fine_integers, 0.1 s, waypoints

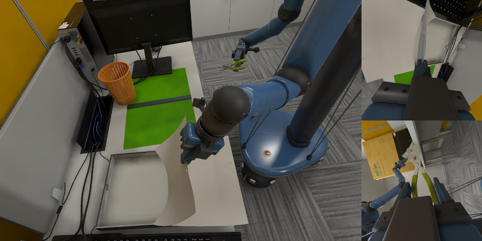R 306 -137 735, 25 97 0, -6 1 -100, 60. L 482 580 941, 47 9 -88, 86 15 48, 2. Base. Camera 402 849 1436, 18 -62 -76, -98 -14 -11
30565,-13731,73514,-15557,2500,-1490,5980,48225,57987,94099,17786,21259,5446,162,0,0,0

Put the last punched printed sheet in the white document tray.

30509,-13700,73484,-15545,2497,-1494,5885,43007,57094,89318,16643,19917,7345,33,6,10,-1
